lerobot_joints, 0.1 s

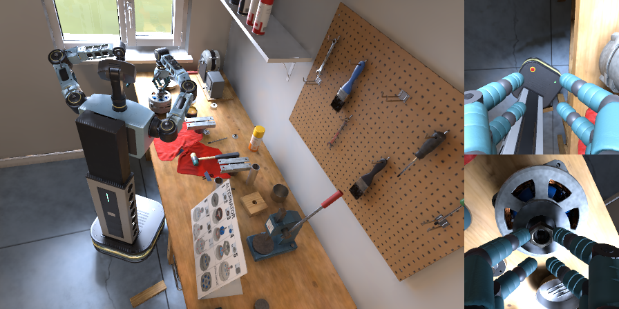R joints 105 7 -89 63 102 -99 -33, 527 -8 167, 0 0 -100, 0 100 0, 20, tips 18 -19 131, 19 18 131, -19 12 129, -19 -13 129. L joints 114 52 -88 114 -68 103 6, 398 181 200, 2 2 -100, 51 -86 0, 36, tips 19 26 131, 19 -26 131, -19 -26 131, -19 25 131. Torso joints 674. Base. Camera -919 -617 1281, 69 3 -72, 24 -95 19
{"right_j1.pos": 105.0, "right_j2.pos": 7.5, "right_j3.pos": -89.1, "right_j4.pos": 63.1, "right_j5.pos": 102.0, "right_j6.pos": -99.1, "right_j7.pos": -33.5, "right_grip.pos": 18, "right_thumb_x.pos": 18.4, "right_thumb_y.pos": -18.6, "right_thumb_z.pos": 130.7, "right_index_x.pos": 18.6, "right_index_y.pos": 18.0, "right_index_z.pos": 131.2, "right_middle_x.pos": -18.6, "right_middle_y.pos": 12.2, "right_middle_z.pos": 129.3, "right_ring_x.pos": -18.6, "right_ring_y.pos": -12.9, "right_ring_z.pos": 129.1, "left_j1.pos": 114.4, "left_j2.pos": 51.6, "left_j3.pos": -87.6, "left_j4.pos": 114.3, "left_j5.pos": -68.4, "left_j6.pos": 103.3, "left_j7.pos": 5.9, "left_grip.pos": 32, "left_thumb_x.pos": 18.6, "left_thumb_y.pos": 26.2, "left_thumb_z.pos": 130.8, "left_index_x.pos": 18.6, "left_index_y.pos": -26.2, "left_index_z.pos": 131.0, "left_middle_x.pos": -18.6, "left_middle_y.pos": -25.7, "left_middle_z.pos": 130.9, "left_ring_x.pos": -18.6, "left_ring_y.pos": 25.4, "left_ring_z.pos": 131.1, "t1.pos": 674.2, "forward.pos": 0.0, "left.pos": 0.0, "turn_left.pos": 0.0}

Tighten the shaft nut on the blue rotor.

{"right_j1.pos": 105.6, "right_j2.pos": 10.3, "right_j3.pos": -89.9, "right_j4.pos": 66.7, "right_j5.pos": 103.0, "right_j6.pos": -98.6, "right_j7.pos": 6.2, "right_grip.pos": 5, "right_thumb_x.pos": 18.6, "right_thumb_y.pos": -14.9, "right_thumb_z.pos": 129.7, "right_index_x.pos": 18.6, "right_index_y.pos": 11.0, "right_index_z.pos": 129.2, "right_middle_x.pos": -18.6, "right_middle_y.pos": 12.7, "right_middle_z.pos": 129.3, "right_ring_x.pos": -18.6, "right_ring_y.pos": -12.9, "right_ring_z.pos": 129.1, "left_j1.pos": 114.4, "left_j2.pos": 51.6, "left_j3.pos": -87.7, "left_j4.pos": 114.3, "left_j5.pos": -68.5, "left_j6.pos": 103.3, "left_j7.pos": 5.9, "left_grip.pos": 32, "left_thumb_x.pos": 18.6, "left_thumb_y.pos": 26.2, "left_thumb_z.pos": 130.8, "left_index_x.pos": 18.6, "left_index_y.pos": -26.0, "left_index_z.pos": 131.0, "left_middle_x.pos": -18.6, "left_middle_y.pos": -25.5, "left_middle_z.pos": 131.2, "left_ring_x.pos": -18.6, "left_ring_y.pos": 24.8, "left_ring_z.pos": 130.4, "t1.pos": 674.2, "forward.pos": 0.0, "left.pos": -0.1, "turn_left.pos": 0.0}
